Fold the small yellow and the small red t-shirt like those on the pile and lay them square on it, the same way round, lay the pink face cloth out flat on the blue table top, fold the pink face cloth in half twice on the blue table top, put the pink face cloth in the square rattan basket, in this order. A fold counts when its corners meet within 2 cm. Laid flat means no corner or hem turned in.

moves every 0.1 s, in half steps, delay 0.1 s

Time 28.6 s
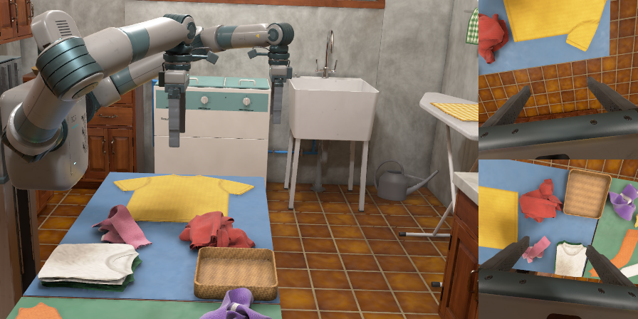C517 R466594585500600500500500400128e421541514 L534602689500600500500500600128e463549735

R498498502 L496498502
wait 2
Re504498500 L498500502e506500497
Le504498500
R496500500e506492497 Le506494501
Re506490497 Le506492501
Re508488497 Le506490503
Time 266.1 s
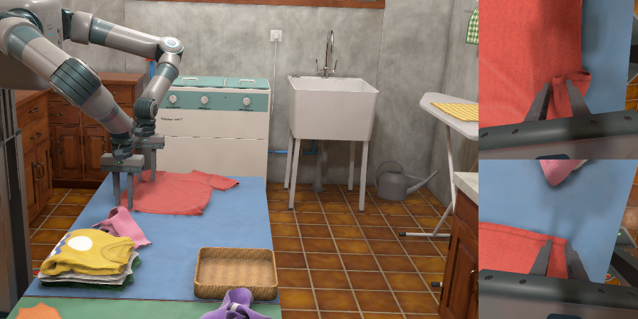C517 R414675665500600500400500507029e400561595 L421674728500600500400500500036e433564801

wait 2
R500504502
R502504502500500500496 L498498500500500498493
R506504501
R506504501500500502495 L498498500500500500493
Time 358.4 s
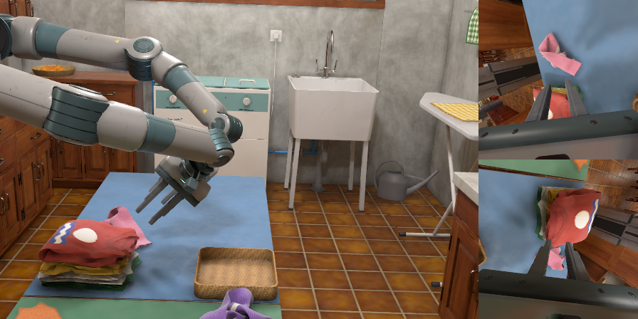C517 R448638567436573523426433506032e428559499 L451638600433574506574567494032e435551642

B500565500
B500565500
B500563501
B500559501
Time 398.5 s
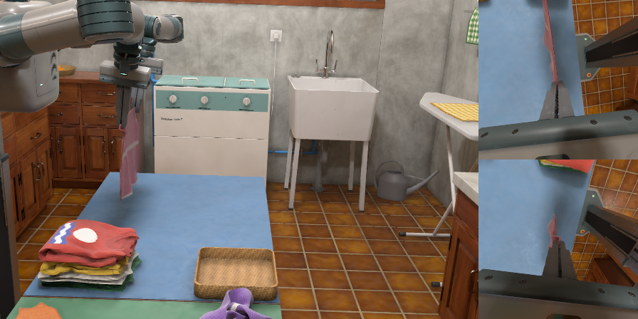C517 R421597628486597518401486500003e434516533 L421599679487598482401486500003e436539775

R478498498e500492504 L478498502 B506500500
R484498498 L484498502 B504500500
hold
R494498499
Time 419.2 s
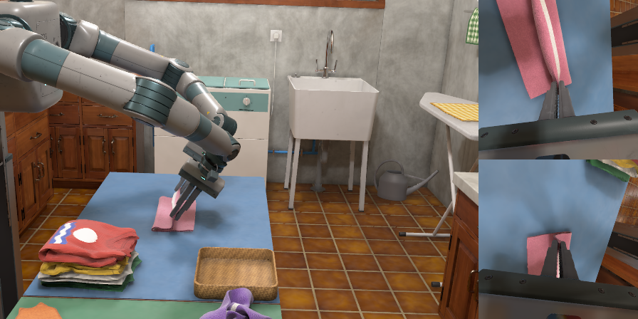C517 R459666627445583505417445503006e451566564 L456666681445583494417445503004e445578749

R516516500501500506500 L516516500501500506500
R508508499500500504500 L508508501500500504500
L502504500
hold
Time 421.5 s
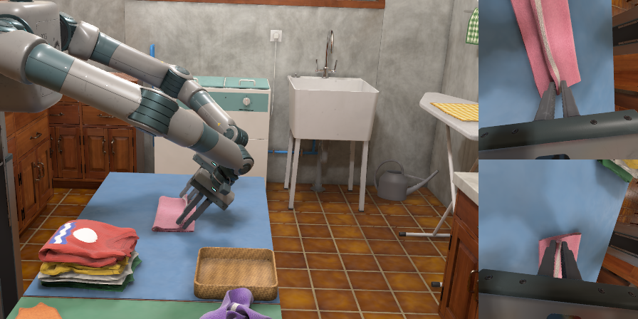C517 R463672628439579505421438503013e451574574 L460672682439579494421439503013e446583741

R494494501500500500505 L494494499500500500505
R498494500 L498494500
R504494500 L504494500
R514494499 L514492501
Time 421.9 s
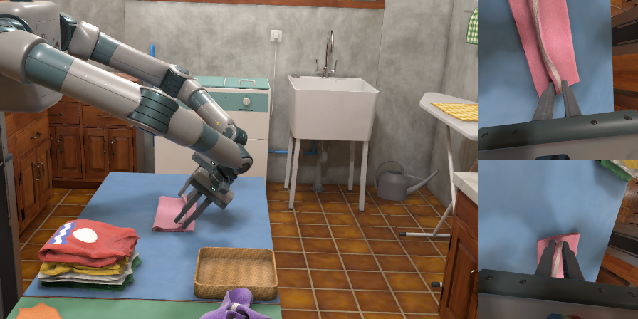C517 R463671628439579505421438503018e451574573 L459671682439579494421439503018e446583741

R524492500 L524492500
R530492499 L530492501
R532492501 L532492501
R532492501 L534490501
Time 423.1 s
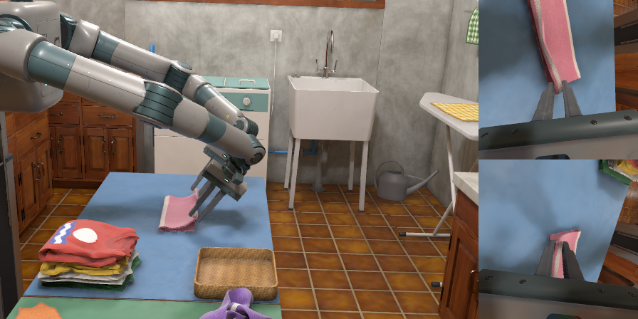C517 R473664628443582505418443503018e453569576 L470664682443582495418443503018e449577738

hold
R498490498
hold
hold
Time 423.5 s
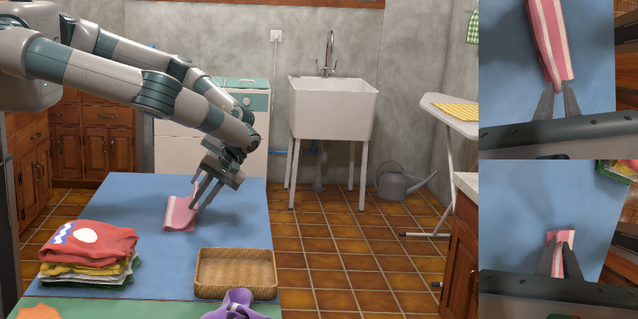C517 R473659628447585505415447503018e454563572 L470659682447585495415447503018e449574743

hold
hold
hold
R494496499 L494496499500500498500
R486494499500500498500 L488492499
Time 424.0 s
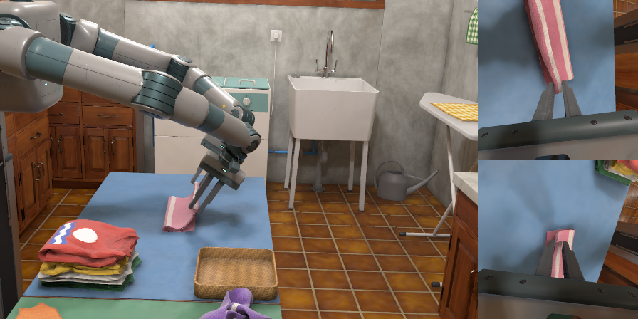C517 R473659628447585505415447503018e454563572 L470659682447584495415447503018e449574743

R474486499 L474486499500500496500
R460482500499500494500 L460482500499500494500
R446482499499500494500 L446482499499500494500
R436484500501500492500 L438486500499500492500
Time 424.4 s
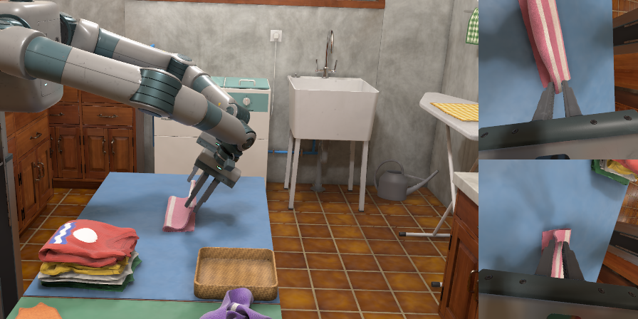C517 R470658628449586505414449503018e454561568 L466658682449586495414449503018e448573746

R434492499501500492500 L434494499499500492500
R436504498 L438504500
R454520499500500504500 L456520498500500504500
R476536498501500512500 L478536500499500514500
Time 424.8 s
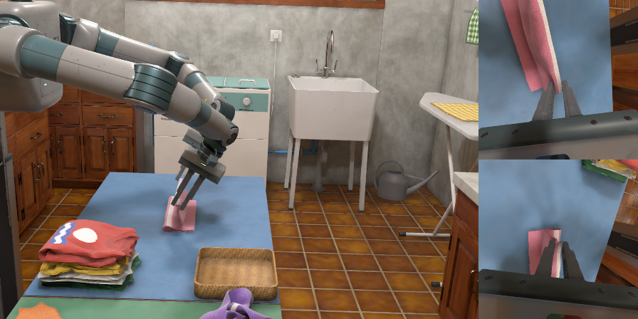C517 R460657628452588505412452503018e452558561 L457657682452588494412452503018e445572754

R500550500500502518500 L500550500500500520500
R514556501500500522500 L514556501500500522500
R518552500500500520500 L518552498500500518500
R516544500500500516500 L518544498499500514500
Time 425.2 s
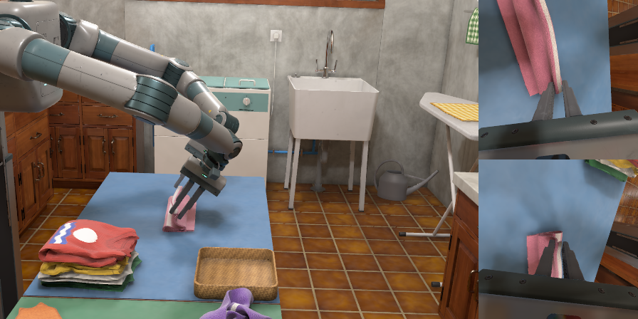C517 R460665627444583505417444503018e452565565 L457665682444582494417444503018e445578749

R512532501499500510500 L514530501501500510500
R508520501501500506500 L508520499501500506500
L504510500
hold
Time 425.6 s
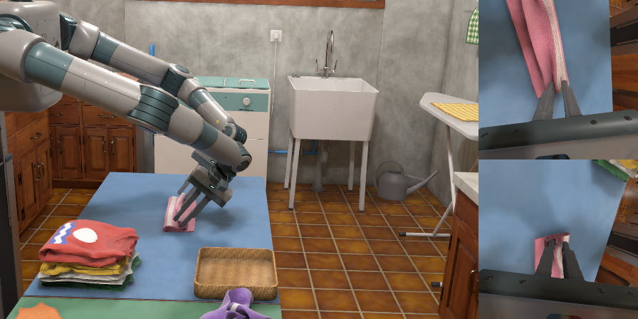C517 R462670628439579505421438503018e451572572 L459670682439579494421439503018e446582742

R500504498
hold
hold
hold
R500500498498500500491 L500502500500500500491
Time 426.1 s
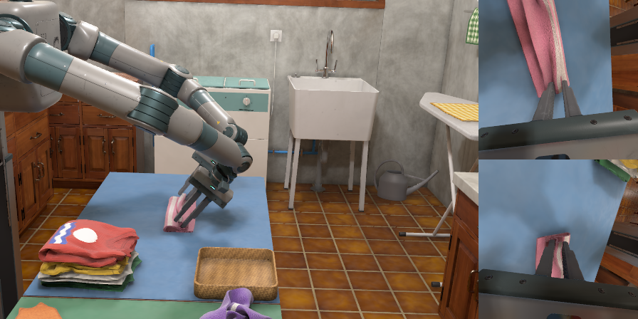C517 R462670628438579505421438503018e451573573 L459670682438578494421438503018e446583741

R502500498498500500491 L504500502500500500491
R504498498498500500494 L504498500500500500495
R504494498 L506494499500500498495
R504492498 L502494500500500498495
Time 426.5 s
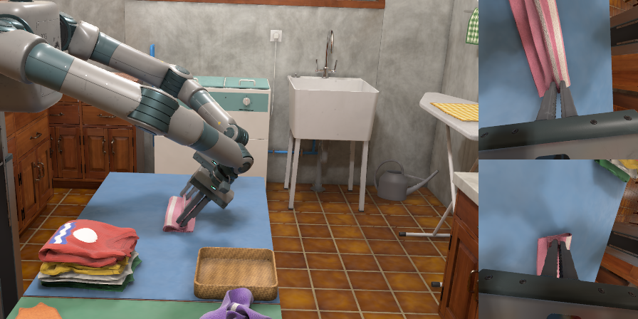C517 R463670628438578505422438503005e451573574 L460670682438578494422438503005e446583741

R502492500500500498500 L500492500
R496490500502500496500 L496488500502500498500
R492484499501500494500 L492484501501500494500
R484474498501500490500 L484474500501500490490
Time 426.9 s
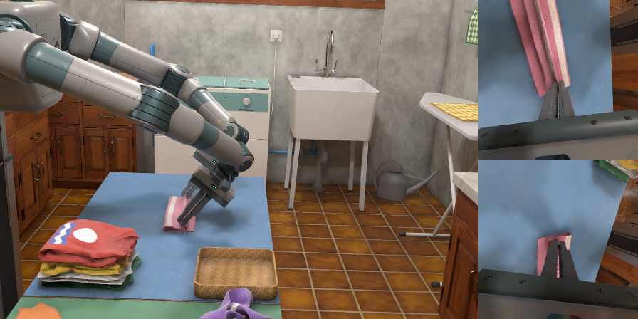C517 R463669628439579505421439503005e452572573 L460669682439579494421439503004e446582741

R478462500500500484500e504450455 L478462500500500484500
R468450499500500478500 L468450501500500478500
R462442500499500474500 L462444500499500474500e493452567
R456446498499500472500 L458444500499500472500
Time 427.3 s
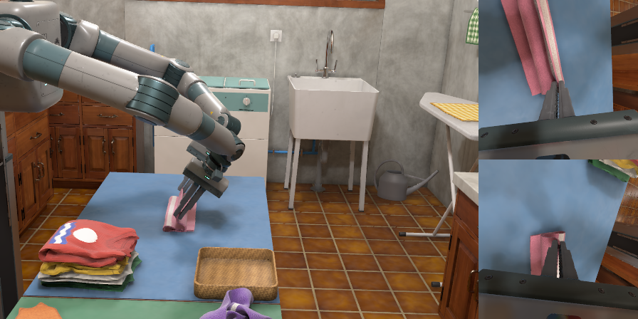C517 R460664627447584505416446503005e452565566 L457664682446584495416447503004e446578748

R454450499501500472500 L454450499499500472500
R450456499501500472500 L450456499499500472500
R447462497501500472500 L445462497499500472500
R443470498501500472500 L443470498499500472500
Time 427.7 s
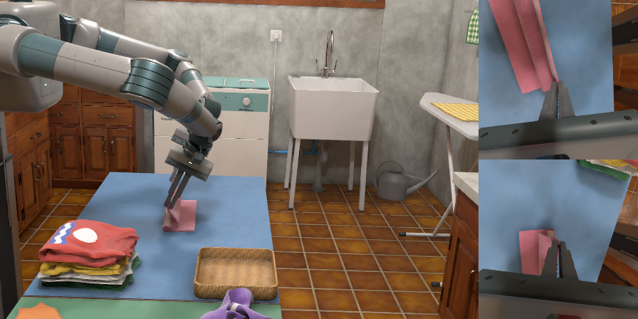C517 R453656627461592505408461503005e451554556 L450656682461592495408461503004e444571758

R440480498501500472500 L440480498499500472500
R436494498501500472500 L437494496499500472500
R431508497501500472500 L433508497499500472500
R429518497499500474500 L431518495499500472500
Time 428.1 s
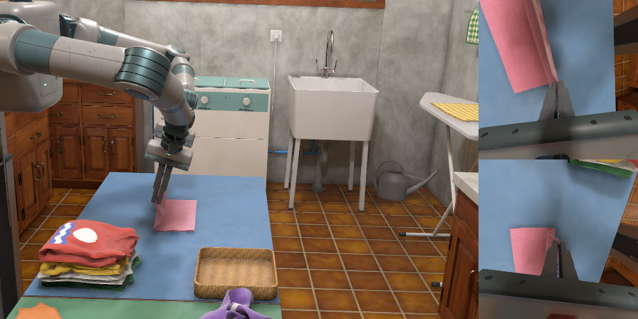C517 R444654627476597505403476503005e450547551 L441654681475597495403475503004e441568765

R429526497501500474500 L429526495499500472500
R431532497501500474500e499530506 L431534497499500472500
R436540498501500474500 L435540496499500474500
R440546498502500476500 L441548498502500476500
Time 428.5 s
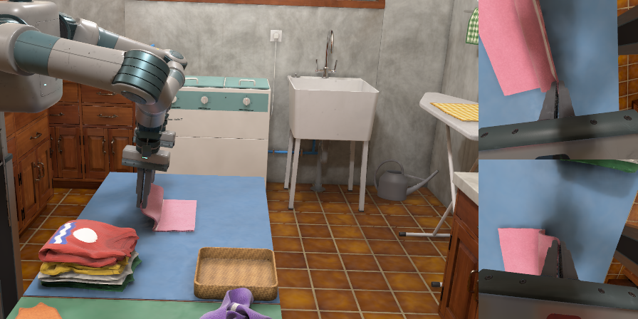C517 R434658626490599505401490503005e449549549 L431658681490599494401490503004e438572767

R446552499500500478500 L447552497500500478500
R454550499500500480500 L455552496500500480500e481554488
R462544500500500484500 L462544498500500482500e483546488
R472534501501500488500 L472532497501500486500
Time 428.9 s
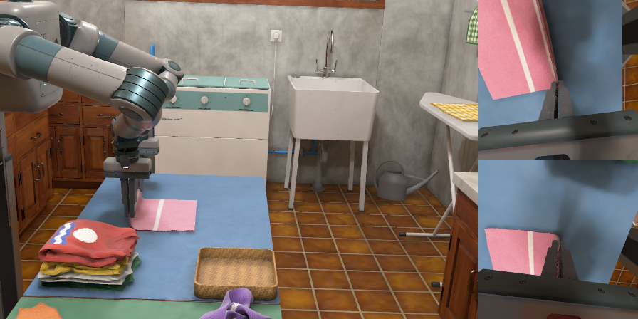C517 R426666626502600505400502503005e448559551 L423667680501600495400502503004e435581766

R480522500501500492500e485546495 L480522498
R490512499
hold
R498502498500500498500 L496502500500500498500
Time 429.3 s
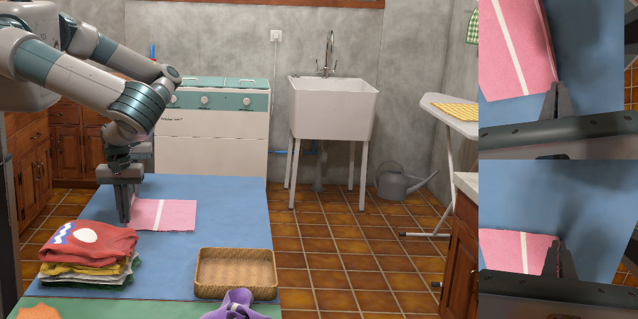C517 R423670626506600505400506503005e446567551 L420670680506600495400506503004e433586764

hold
hold
hold
R502494500500500502500 L502494500500500500500
R506490499500500504500 L506490499500500504500
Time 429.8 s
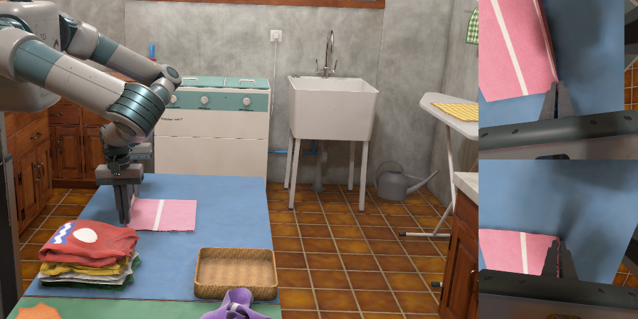C517 R423670626507600505400507503005e446568551 L420670680507600495400507503004e433587764

R516480500499500510500 L516480500501500510500
R524472500500500516500 L524472502500500516500
R532464501498500522500 L532464503500500522500
R538458500499500528500 L538456502501500526500
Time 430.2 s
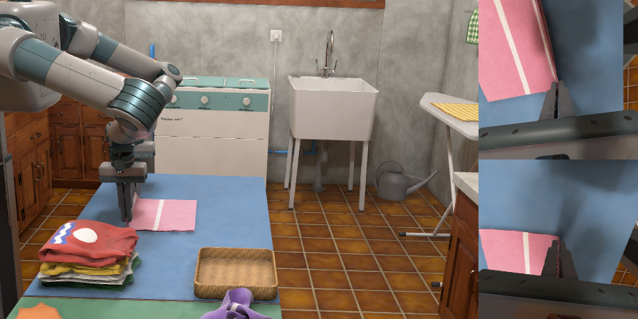C517 R425668626502600505400502503005e447564550 L422668680502600495400502503004e434584765

R544454502499500530500 L542454502501500530500
R548454501501500530500 L546454501499500530500
R553460503501500530500 L550460501499498532500
R559466504501500530500 L556466500499498532500
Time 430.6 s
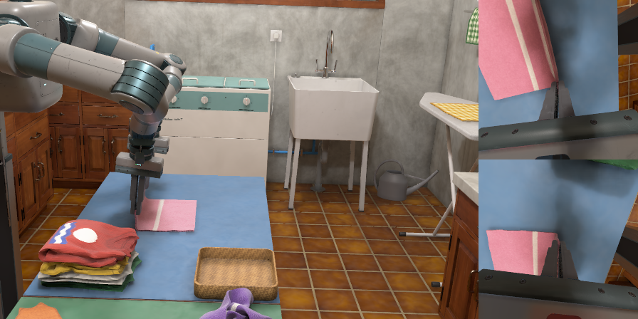C517 R431662626487599504401487503005e448554550 L428662681487599495401487503004e438575766

R563472504499500532500e510480517 L562472502499500532500
R565478504501500532500 L564480502499500530500
R565492504501502530500 L564492502499500530500
R560506502501502530500 L562506500499500528500
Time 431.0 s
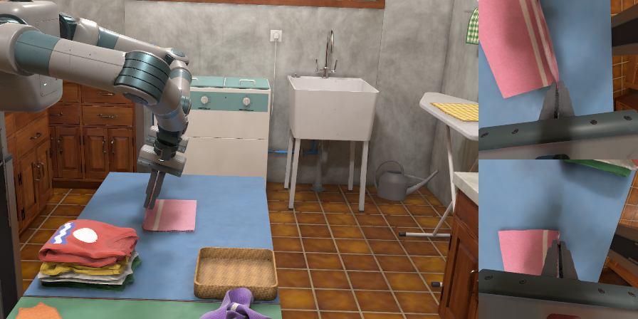C517 R441657627471595504405470503005e450550551 L438658681470595495405470503004e441570764

R559522502501500528500 L560522500501500528500
R559536502501500528500 L558536500501500528500
R559546502501500526500 L559546502501500528500
R557550502499500526500 L557550502499500526500
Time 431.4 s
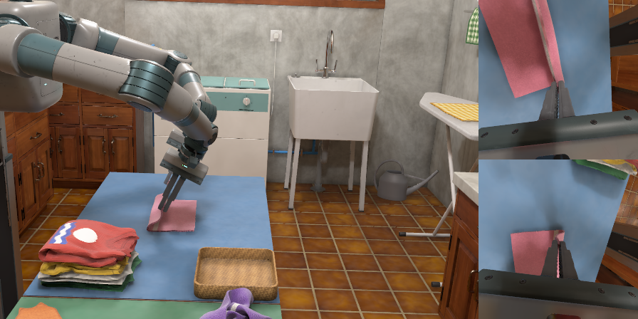C517 R451660627455589505411455503005e451556556 L448660681455589495411455503004e443573758

R549546503500500522500 L550546501498500522500
R540538502500500520500 L540538502500500518500
R528526499499500514500 L528526501501500514500
R518518500 L518516500
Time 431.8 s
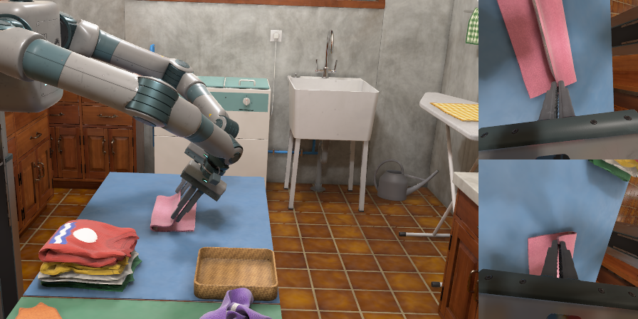C517 R460668627443582505418443503005e452567567 L457668681443582494418443503004e446579747

R508510499500500504500 L510508499500500504500
hold
R500500500500500500500
hold
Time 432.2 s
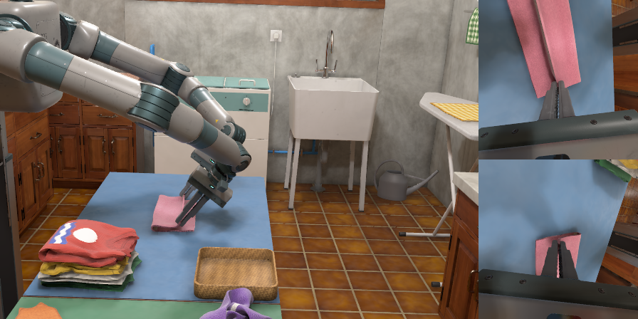C517 R462670627440580505420440503005e452571572 L459670681440580494420441503004e446581743

L498498500500500502500
hold
hold
hold
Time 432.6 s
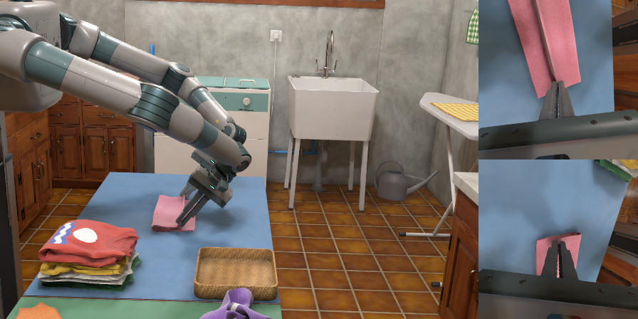C517 R462670627440580505420440503005e452571572 L459670681440580494420440503004e446581742

R504502500500500502500 L502502502500500502500
R510506501498500504500 L508508503500500504500
R514510501499500506500 L512510503501500506500
R512510501 L514510503501500506500
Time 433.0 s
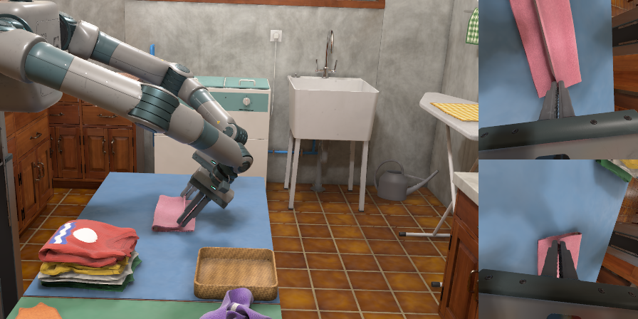C517 R464671628439579505421439503005e452572573 L460671681439579494421439503004e447581741

R508506499500500504500
L504502500
hold
hold
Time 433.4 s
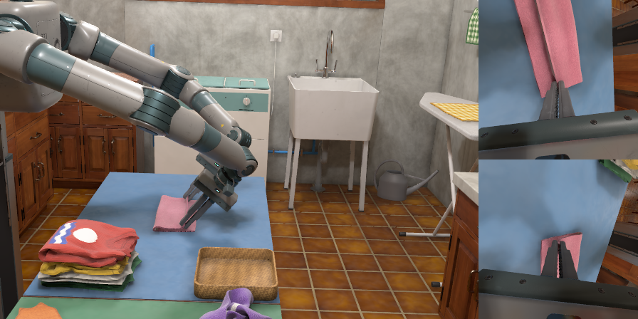C517 R465672628437578505422437503005e452574577 L462672682437578494422437503004e447583738

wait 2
L498498500
R496496500 L496496500
R492494501 L492492501
R490490499500500500510 L488490501500500500511
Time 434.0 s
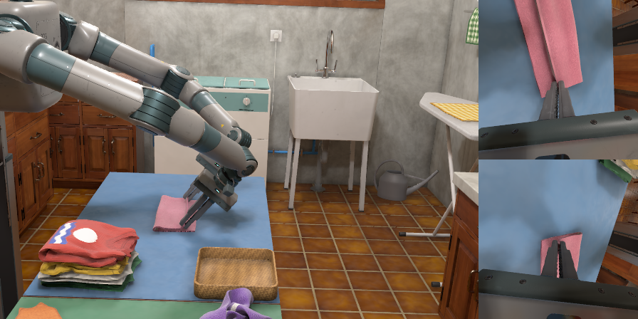C517 R465672628437578505422437503005e451574577 L462672682437578494422437503004e447583737

R486488499 L486488501
R486488499500500500510 L484488502500500500518
R486488499 L486488499
R484488500500500500511 L486488499500500500510
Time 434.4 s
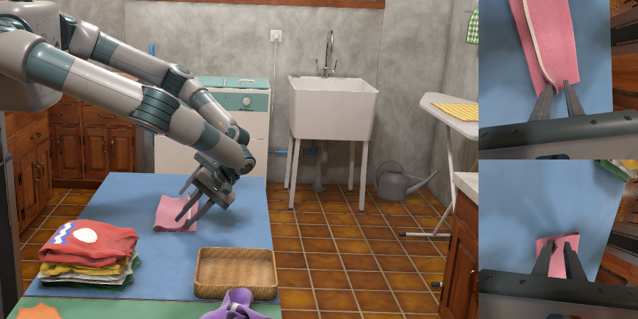C517 R463671628437578505422437503025e452573575 L460671682438578494422438503025e447582740

R484488500 L484488500
R486490499500500500510 L486490499500500502511
hold
R494496501
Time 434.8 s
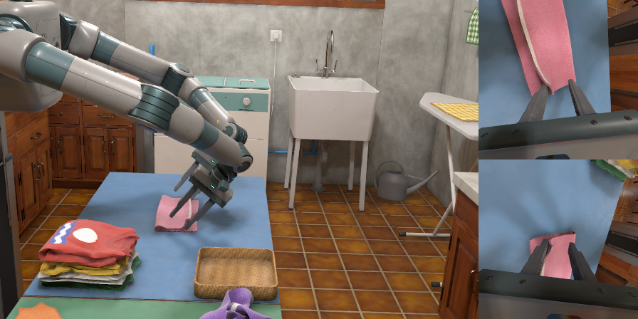C517 R462669628437578505422437503046e452572573 L458669682437578494422437503046e446581742

hold
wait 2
R502502500500500500486 L502502500500500498486
R508506499500500500474 L508506499500500498474
R512510499 L512508501
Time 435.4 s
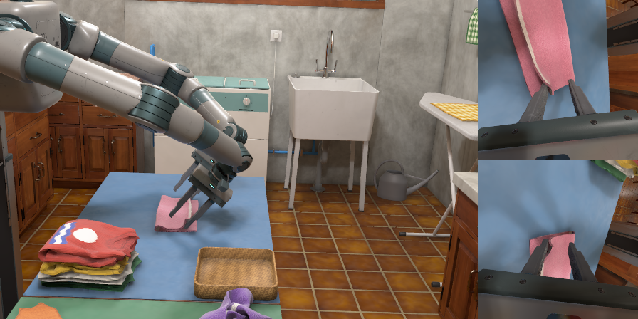C517 R461669628437578505422437503033e452572573 L458669682437577494422437503046e446581742

R512510499500500500493 L514510501500500500493
R510508499 L512508499
R508506499500500500493 L510506497500500500494
R508506499500498498493 L508506497500500500487
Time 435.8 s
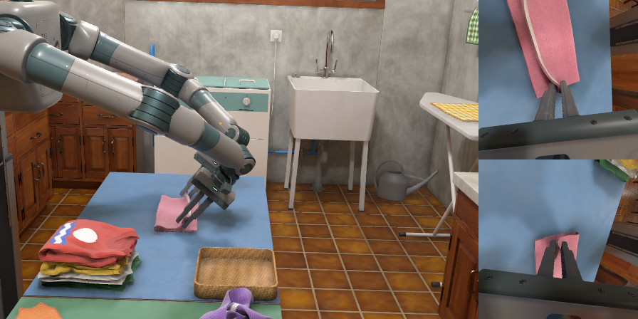C517 R464671628437577505423437504013e452573576 L460671682437578494422437503013e447582739

R508506499 L508506499
R506504499
R504502500500500500500
L500500500
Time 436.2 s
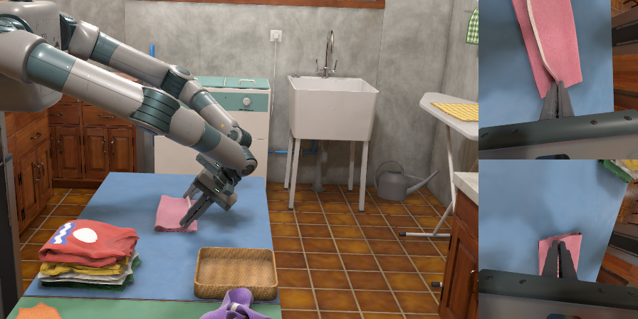C517 R465672628437578505422437503004e451574577 L462672682437577494422437503003e447583737

hold
hold
R496498498
hold
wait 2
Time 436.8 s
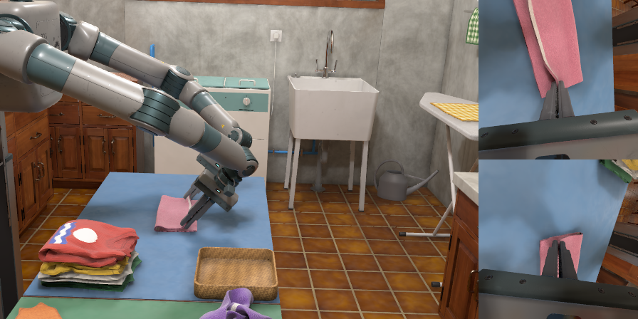C517 R465672628437578505423437503004e451575578 L462672682437577494422437503003e447583737

R498496500 L498496500
R498492500 L498492500
R498486500 L498484500
R498478500 L498478500
R500472498 L498472500
